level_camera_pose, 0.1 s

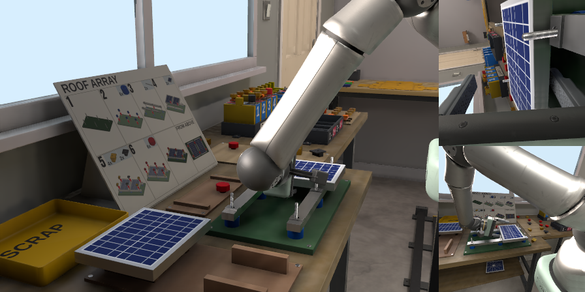R 155 298 954, 40 26 88, -10 97 -24, 94. Base. Camera 1197, 0 26 97, 100 1 0
R539574489540526588490597476094 B500500500

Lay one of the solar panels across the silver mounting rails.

R538575488539526588489597476094
